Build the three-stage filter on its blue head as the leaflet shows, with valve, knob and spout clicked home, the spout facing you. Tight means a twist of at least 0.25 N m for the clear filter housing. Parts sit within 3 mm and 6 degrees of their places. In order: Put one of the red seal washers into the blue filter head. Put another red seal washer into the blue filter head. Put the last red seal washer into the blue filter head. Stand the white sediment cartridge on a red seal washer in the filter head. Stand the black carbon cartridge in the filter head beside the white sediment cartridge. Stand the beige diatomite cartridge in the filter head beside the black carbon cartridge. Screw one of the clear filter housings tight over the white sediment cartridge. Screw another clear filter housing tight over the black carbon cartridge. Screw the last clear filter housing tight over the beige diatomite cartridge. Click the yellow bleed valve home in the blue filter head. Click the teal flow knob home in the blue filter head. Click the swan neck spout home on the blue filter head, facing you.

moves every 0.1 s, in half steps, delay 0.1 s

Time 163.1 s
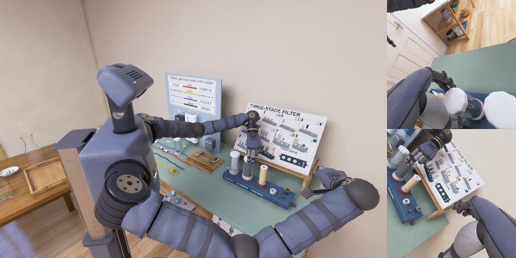C524 R607619382525591534511462592096t515488623i521606624m504606625r487607622l472604602e528620328 L570642469500600500509500600052t517487624i524420625m506420625r490458556l478458551e502613501

L498500501500444500500t499504500i500496500l500502505
L498500501500418500500t499502500r500501507l500501504
L498500501500406500500t499500500r500501505l500501503
L498498501500404500500r500501505l501500502
L499498498500402500500t500499500r500500502
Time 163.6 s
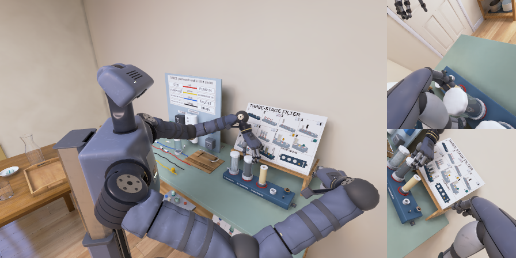C524 R607619382525591534511462592096t515488623i521606624m504606625r487607622l472604602e528620328 L570642470499600501448499586061t515492624i524416625m506416625r490460563l478460556e491620509

L500500497499402498500r500500502l501500502
L500500497499402498500l500500502
L499500498498402501500
L500500500498402501500l500500502
L502500499500402500500t500496500i500504500m500504500
